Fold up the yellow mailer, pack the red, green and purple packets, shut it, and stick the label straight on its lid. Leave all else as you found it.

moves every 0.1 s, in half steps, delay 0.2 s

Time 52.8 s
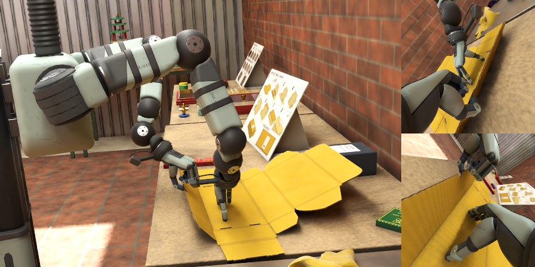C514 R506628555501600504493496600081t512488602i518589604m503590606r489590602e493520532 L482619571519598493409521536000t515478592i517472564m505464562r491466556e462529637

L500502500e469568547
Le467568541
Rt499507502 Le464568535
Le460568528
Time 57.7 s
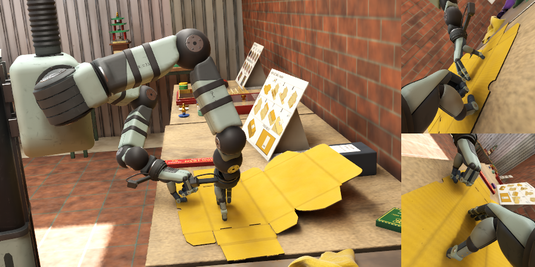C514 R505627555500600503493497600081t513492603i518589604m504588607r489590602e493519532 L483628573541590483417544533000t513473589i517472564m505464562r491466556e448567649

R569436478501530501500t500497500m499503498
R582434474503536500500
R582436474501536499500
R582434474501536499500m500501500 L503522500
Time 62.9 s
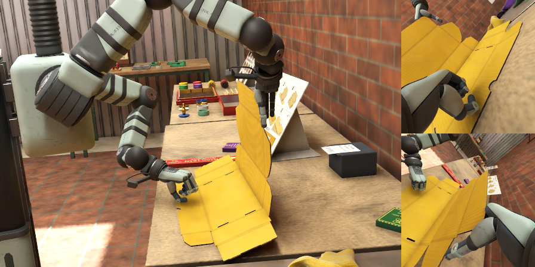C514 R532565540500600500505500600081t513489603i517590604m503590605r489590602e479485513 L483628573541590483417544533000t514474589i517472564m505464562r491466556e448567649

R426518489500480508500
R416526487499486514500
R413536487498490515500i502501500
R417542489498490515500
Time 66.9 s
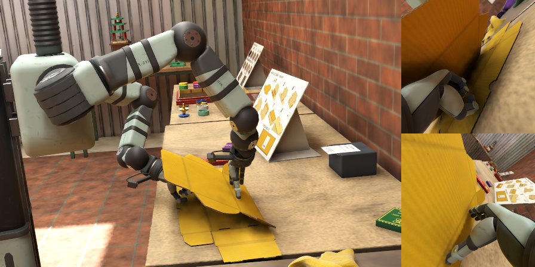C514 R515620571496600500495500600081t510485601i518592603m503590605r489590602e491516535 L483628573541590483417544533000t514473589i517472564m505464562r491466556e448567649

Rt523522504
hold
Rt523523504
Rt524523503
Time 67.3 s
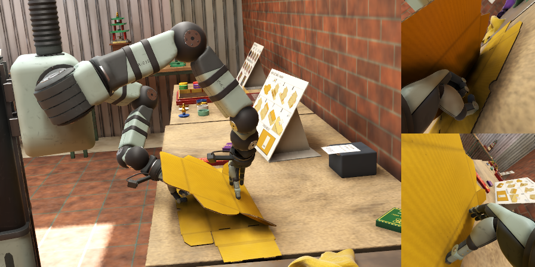C514 R515620571496600500495500600081t511486602i518593603m503590605r489590602e491516535 L483628573541590483417544533000t514473589i517472564m505464562r491466556e448567649

Rt524524503
hold
hold
hold
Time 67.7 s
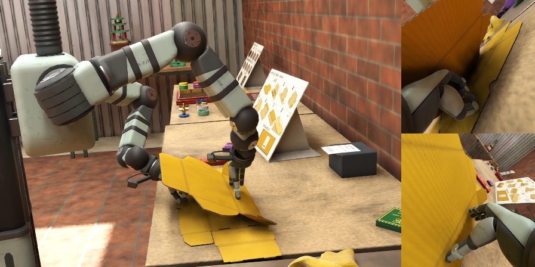C514 R515620570496600499495501600081t511487602i519593603m503590605r489590602e491516535 L483628573541590483417544533000t514473589i517472564m505464562r491466556e448567649

Ri504482505
Rt524524503
hold
hold
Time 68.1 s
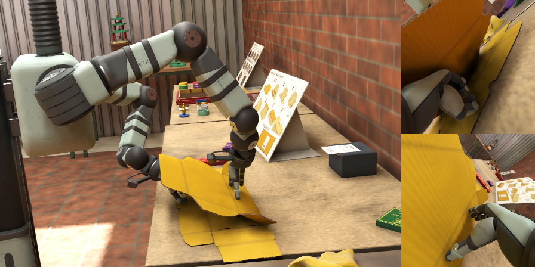C514 R515620570496600499495501600081t512488603i519592603m503590605r489590602e491516535 L483628573541590483417544533000t514473589i517472564m505464562r491466556e448567649

Ri503482505
Rt523525503
hold
Rt523524502
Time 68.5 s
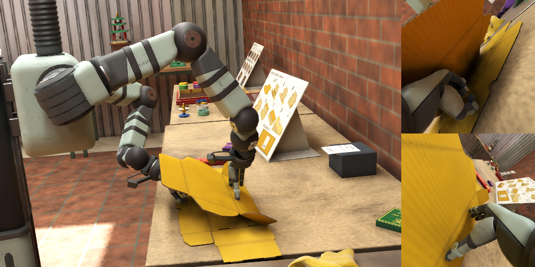C514 R515621570495600499495501600081t512488603i519592603m503590605r489590602e491516535 L483628573541590483417544533000t514473589i517472564m505464562r491466556e448567649

Ri502482504
hold
hold
Rt522523502
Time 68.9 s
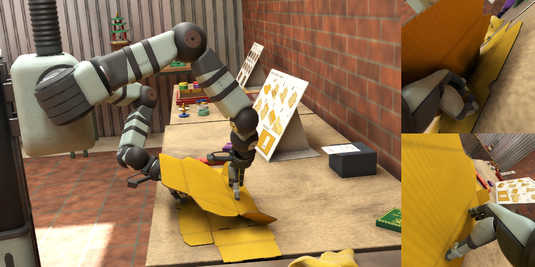C514 R515621570495600499495501600081t513489603i519591603m503590605r489590602e491516535 L483628573541590483417544533000t514473589i517472564m505464562r491466556e448567649

Ri502484504
Rt521523502
hold
Ri501484504
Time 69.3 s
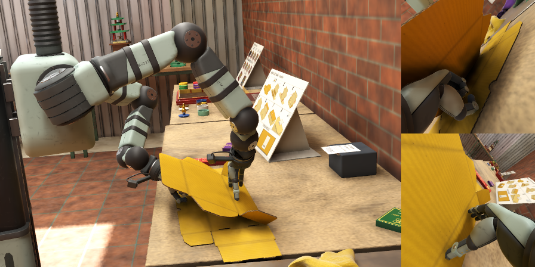C514 R515621570495600499494501600081t513489603i519590604m503590605r489590602e491516535 L483628573541590483417544533000t514473589i517472564m505464562r491466556e448567649

hold
hold
Rt521522502
Rt521521502
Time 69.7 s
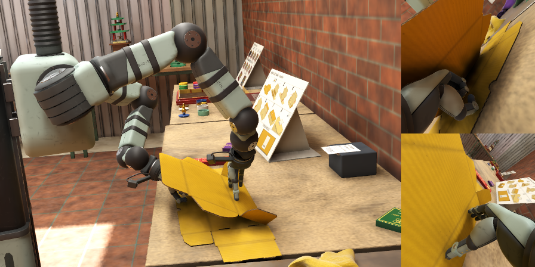C514 R515621570495600499494501600081t513490603i519590604m503590605r489590602e491516535 L483628573541590483417544533000t514473589i517472564m505464562r491466556e448567649

Rt520520502
Rt520519502
Rt520518502i501486503
Rt519518502
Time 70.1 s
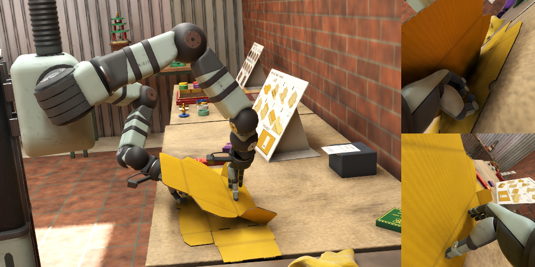C514 R515621570495600499494501600081t514490604i518589604m503590605r489590602e491516535 L483628573541590483417544533000t514473589i517472564m505464562r491466556e448567649

Rt519517502
Rt518516502
R490512495498500507500
R504498496499494511500
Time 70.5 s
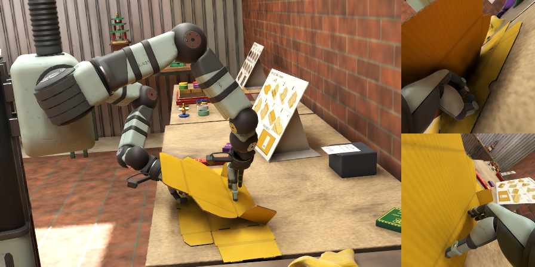C514 R514621570495600499494501600081t514491604i518587605m503590605r489590602e491517535 L483628573541590483417544533000t514473589i517472564m505464562r491466556e448567649

R516486499499490511500t514513501
R524476500501488510500t509508500
R509454492504484510500t505503500i499504500
R478434479502482511500t497498500i499512498
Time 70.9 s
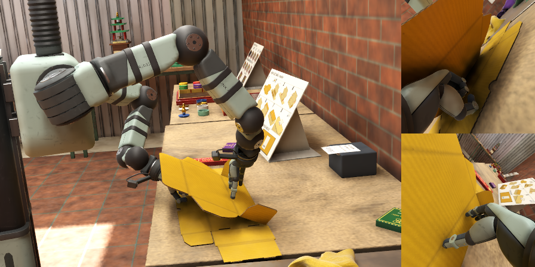C514 R516619570489599497489502599071t527500606i519577607m503590605r489590602e492518533 L483628573541590483417544533000t514473589i517472564m505464562r491466556e448567649

R456422472502484509500t494494500i499512497
R449418473503492500500t493492499
R447416478502500493500t492491498
R447418483501506486500t489492498i500503499e429408523
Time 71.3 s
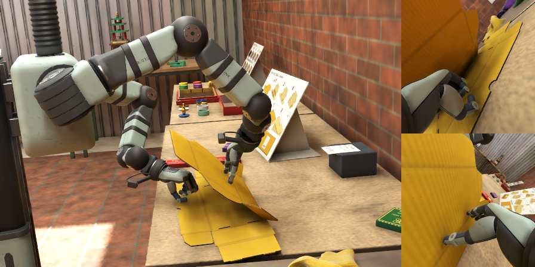C514 R514608568483598497478499598073t528502606i518584606m503590605r489590602e491511530 L483628573541590483417544533000t514473589i517472564m505464562r491466556e448567649

R446420484501510483500t491494499i500503499e417404510
R447420483501510483500t494497499i500503499e416404476
R475422487501508486500i500501500e431424463
R517430495500504492500i500499500
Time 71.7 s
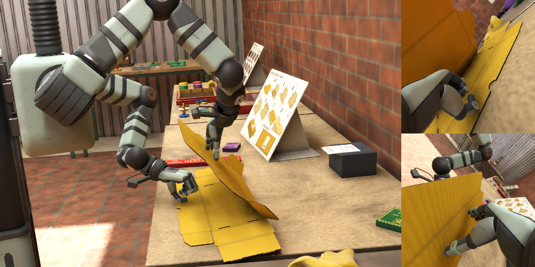C514 R501588563492600499481500598081t515491604i518589604m503590605r489590602e475489532 L483628573541590483417545533000t514473589i517472564m505464562r491466556e448567649

R558444504500502497500
R584456510
R593468510 L506516500
R597476509 L504508502
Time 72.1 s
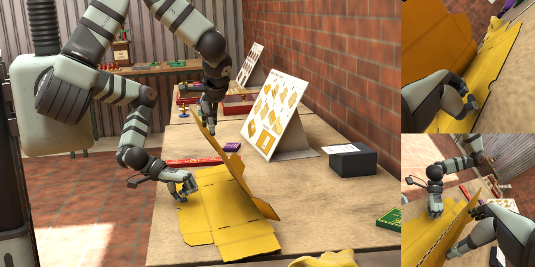C514 R503572562500600500485500599081t513489603i518589604m503590605r489590602e466478525 L483628573541589483417545533000t514473589i517472564m505464562r491466556e448567649

R582486507 L504502502
R556492506 L503494500
R537494505 L500486500
R527496506 L497478500
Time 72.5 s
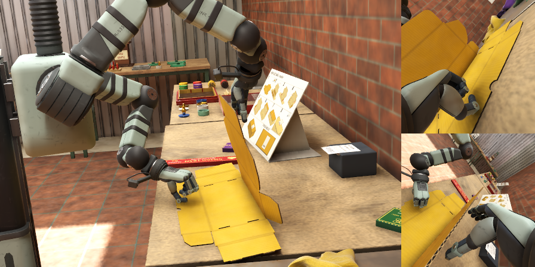C514 R523566565499600500485500599081t513489603i518589604m503590605r489590602e477485520 L483628573541590483417544533000t515475590i517472564m505464562r491466556e448567649

R525500504 L484478501503500506500
R525502501 L467480500506500516500
R525496501 L455488501509500525500
R523486501 L448502499511500530500
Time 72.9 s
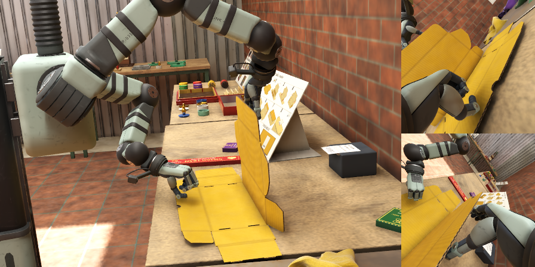C514 R531566566499600500485500599081t513489603i518589604m503590605r489590602e482490518 L482624574540590484416543533000t515476590i517472564m505464562r491466556e448565650

R513476499 L455508495511502527500
R503468494 L473510494506502519500e508452509
R499462490 L486512502506498513500e503470506
R498462489 L487514501506500513500e500490506
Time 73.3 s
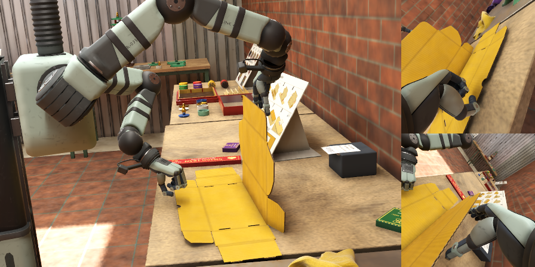C514 R536563566499600500485500599081t513489603i518589604m503590605r489590602e485493516 L473624573522597490410524537000t514476591i517472564m505464562r491466556e451554652

R496464490 L490512504505500514500e497504503
R478462482500502500500 L494510508505498512500e499508499
R449460468501504499500 Le499506499
R424470458503508500500
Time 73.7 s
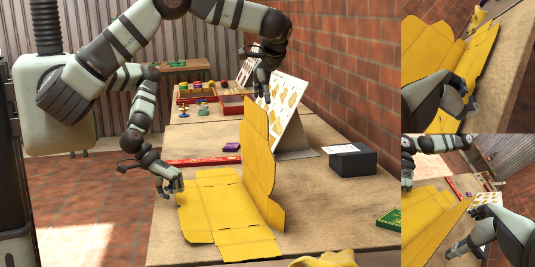C514 R536555564500600500485500599081t513489603i518589604m503590605r489590602e484491513 L471626573512599494408514537000t514476591i517472564m505464562r491466556e451551652

R412490456503512500500e426440508
R434502468503512500500
R472504487
hold
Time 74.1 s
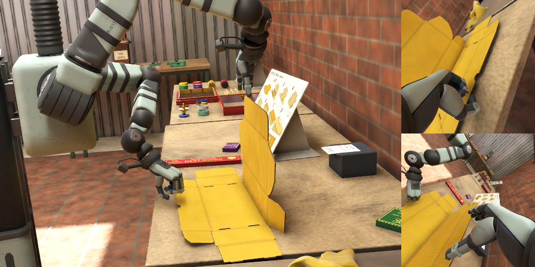C514 R522549556500600502491498600081t513489603i518589604m503590605r489590602e469477512 L470627574510599495408511537000t514476591i517472564m505464562r491466556e451552652

hold
R499500499
hold
L494498500
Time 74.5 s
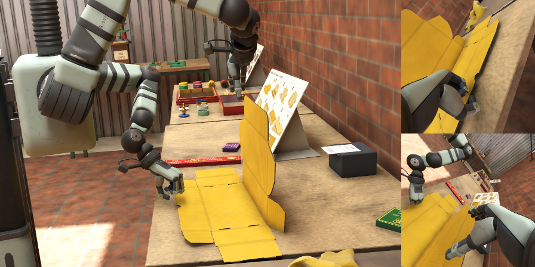C514 R519550554500600502494498600081t513489603i518589604m503590605r489590602e466475512 L471627574510599495408511537000t514476591i517472564m505464562r491466556e451552652

R494498500 L493498498
R496498498 L494498497
R496500498
R496500498
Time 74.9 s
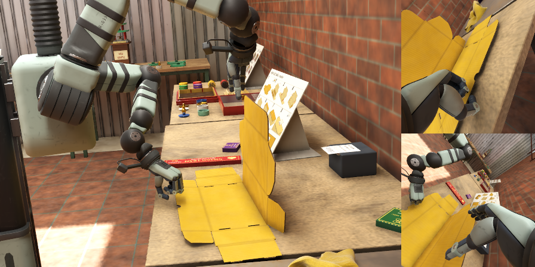C514 R518549554500600502494498600081t513489603i518589604m503590605r489590602e466475512 L470627574510599496408511537000t514476591i517472564m505464562r491466556e451552652

hold
hold
R479534498501502499500
R463570495503504500500 L497500500
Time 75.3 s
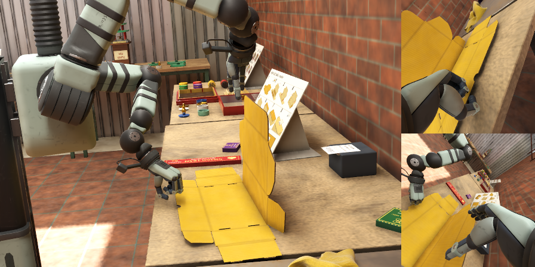C514 R518549554500600502494498600081t513489603i518589604m503590605r489590602e465475512 L470627574510599495408511537000t514476591i517472564m505464562r491466556e452552652

R473586497
R490592498500502500500
R501596499
R503596500
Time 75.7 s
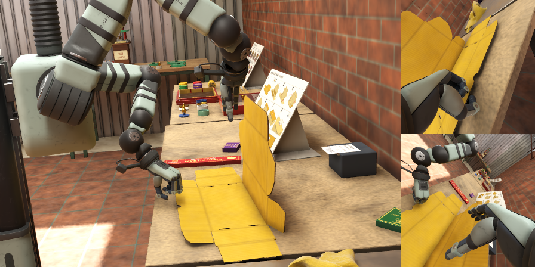C514 R513565553500600503496497600081t513489603i518589604m503590605r489590602e467476516 L469627574510599495408511537000t514476591i517472564m505464562r491466556e451552652

R503596500
R503592500
R506592500
R511594501
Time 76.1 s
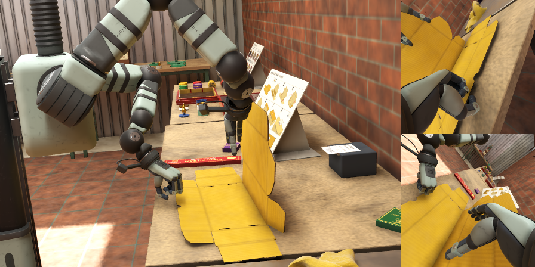C514 R514584553499600503496497600081t513489603i518589604m503590605r489590602e478486520 L470627574510599495408511537000t514476591i517472564m505464562r491466556e451552652

R513594499
R511592501
R508594500
R506588500
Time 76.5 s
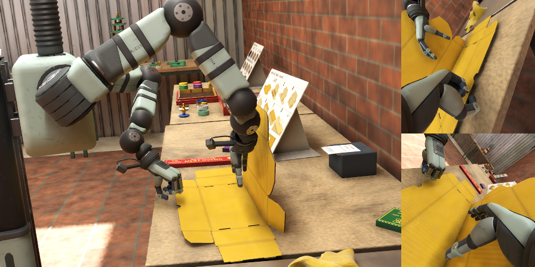C514 R517607553499600503496497600081t513489603i518589604m503590605r489590602e489501521 L470627574510599495408511537000t514476591i517472564m505464562r491466556e451552652

R503570500
R500548500
R497538500
R497534500
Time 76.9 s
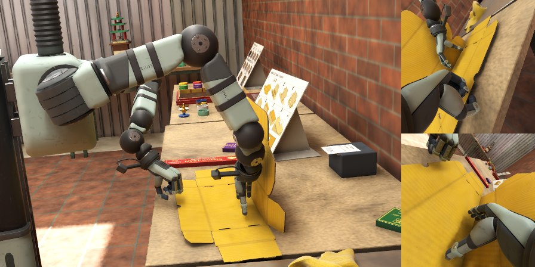C514 R519625554499600503496497600081t513489603i518589604m503590605r489590602e496517521 L470627574510599495408511537000t514476591i517472564m505464562r491466556e451552652

R497524497
hold
Rt500504501
hold
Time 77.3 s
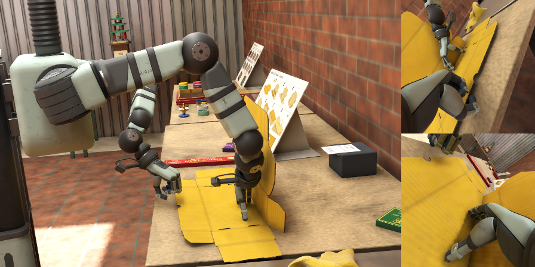C514 R519628554501600504496496600081t513487602i518589604m503589605r489590602e497522521 L469626574510599496408511537000t514476591i517472564m505464562r491466556e452552652

Rt499505502m500502501
R497524494t499506502
Rt499507502m499502501
hold
Rt499508502m499503501
hold
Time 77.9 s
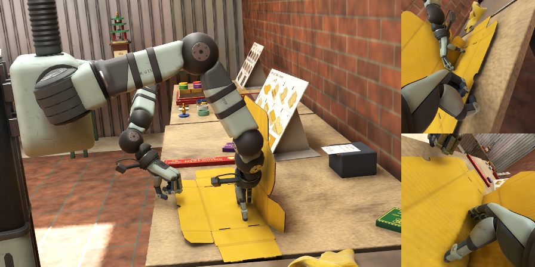C514 R519628554501600504496496600081t513486602i518589604m504589605r489590602e497522521 L469627574510599495408511537000t514476591i517472564m505464562r491466556e451552652

Rt499509503
hold
Rt498510502
Rt498510502 L503502500
Rm498503501 L504514502501502501500
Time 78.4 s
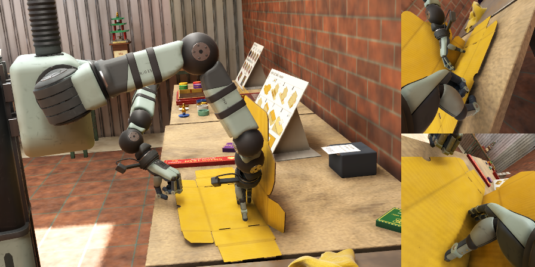C514 R519628554501600504496496600081t513487603i518589604m504589605r489590602e497522521 L469627574510599496408511537000t514476591i517472564m505464562r491466556e451552652

R497526497t498511503m498502502 L510522502503504500500
R497526497 L517520504
L522512504500502500500
Rt498511502 L525502504
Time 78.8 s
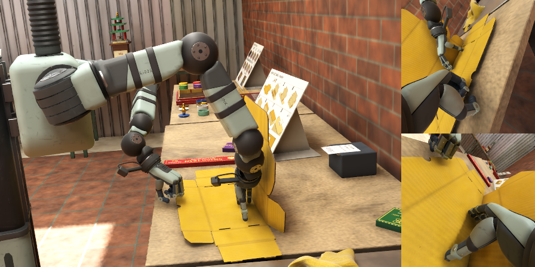C514 R519628554501600504496496600081t513488602i518589604m504590605r489590602e497522521 L470629574510599497408510538000t514476591i517472564m505464562r491466556e452552652

Rt498512503 L525492504
L524484503
Rt498511502 L523476501
L527460503499500499500
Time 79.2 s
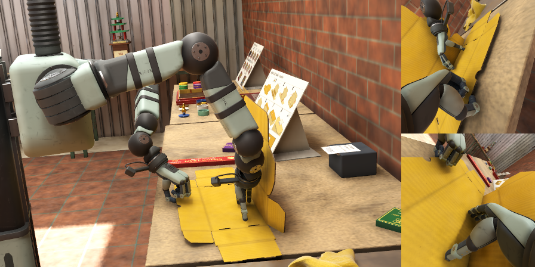C514 R519628554501600504496496600081t513488603i518589604m503590606r489590602e497522521 L475629575510599496409510539000t515477591i517472564m505464562r491466556e452550652

Rm499501500 L537450505e504462504
Rt499509502 L548452505499498496500
L556458506497498494500
Rt499507501m502500500 L562470506496498493500
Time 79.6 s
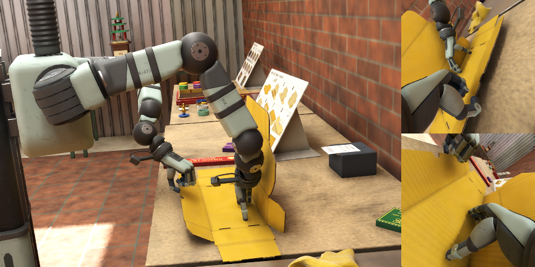C514 R519628554501600504496496600081t512489603i518589604m502591606r489590602e497522521 L479622575510599496409511540000t516479592i517472564m505464562r491466556e453544652

Rt499506500m502500500 L569480505495500488500
Rt500505500m503499501 L575498505494500484500
L573514507492498483500
R494528497t501507502m503498502 L566522508492498483500e490540507
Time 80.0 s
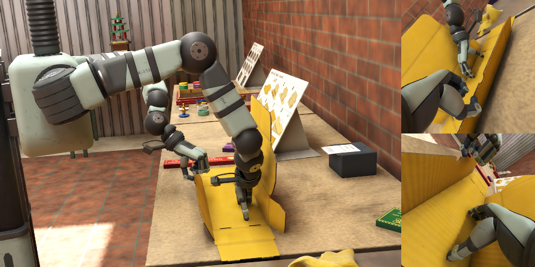C514 R519628554502600503497497600081t510488602i518589604m500592604r489590602e497522522 L492614577517598493410519539000t516478591i517472564m505464562r491466556e452539654

Rm504497502 L558528510497500484500e493540504
L539526508498500491500e499528496
Rt501507502m504497502 L522522504
Rm504497502 L513522502
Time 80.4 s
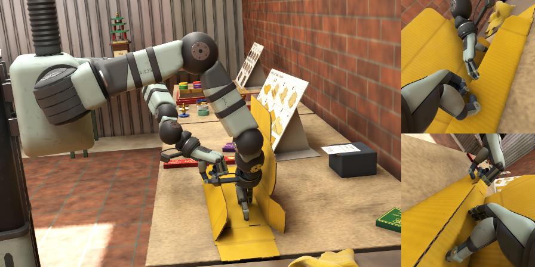C514 R520628554501600503497497600081t512487602i518589604m501591605r489590602e497521522 L504619578527595489412530538000t516476590i517472564m505464562r491466556e450546655

L508524503
Rm504496501 L506524503
L506522503
Rm505495501
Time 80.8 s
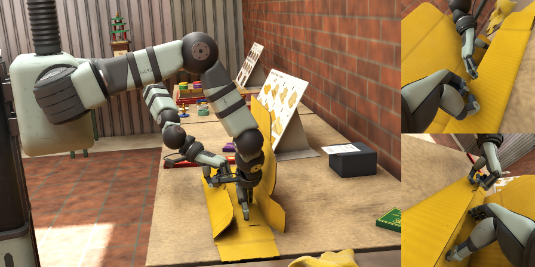C514 R520628554502600503497497600081t512488602i518589604m502591605r489590602e497521521 L506622578528595488412531537000t515474588i517472564m505464562r491466556e451548654

Rt501506501m505495502
L506516503
hold
Rt501507501m505494502
Rt501507502
Rm505493502
hold
Rm504493502
hold
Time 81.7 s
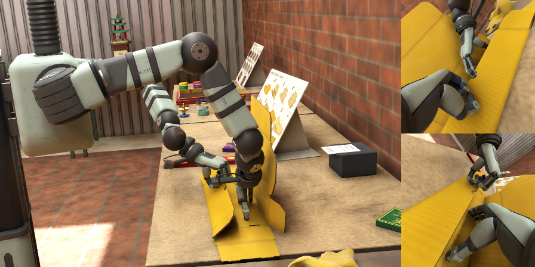C514 R520628554502600504497496600081t512487602i518589604m503591605r489590602e497522521 L506623578528595488413531537000t515473586i517472564m505464562r491466556e451549654

Rm504493502
Rt501507501
Rm504492502
hold
Rt501507502
L503510503
Rm504491502 L490488501503500503500
Rt501508502 L472466499503500506500
L452462495505500512500
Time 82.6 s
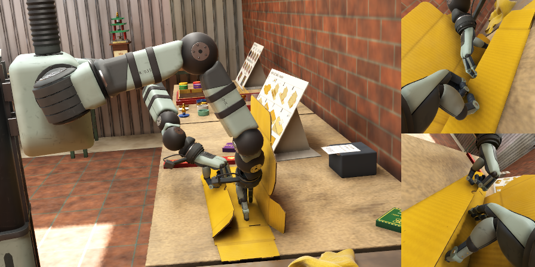C514 R520628554502600504497496600081t513487602i518589604m503591605r489590602e497522521 L506622578528595488412531537000t515473587i517472564m505464562r491466556e451549654

Rm503491503 L441470491508500517500e506466500
Rt499508502 L437478490508500517500e509470489
L441476491508498515500e516468482
L458458495e516452482
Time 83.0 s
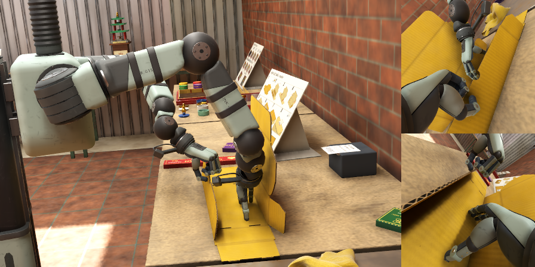C514 R520628554502600504497496600081t513487602i518589604m504591605r489590602e497521521 L497615577520597491411522539000t515476591i517472564m505464562r491466556e451542655

Rm502490502 L480448507503502506500e503444497
L508470541507510510500e469468534
Rt499507501 L532496577509518513500
L541510593509520513500
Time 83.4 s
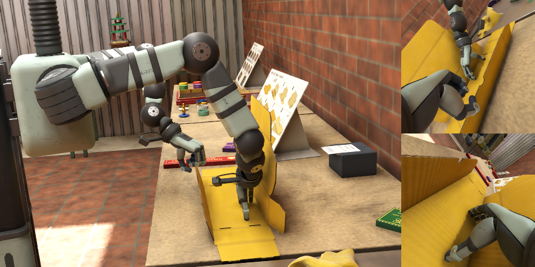C514 R520628554502600504497496600081t513487602i518589604m504590605r489590602e497521521 L487607577514599494409515539000t514476591i517472564m505464562r491466556e452532653

L543512596509520513500
L542510591509522513500
L541510590511522512500
Rt499508502 L541510590511520512500
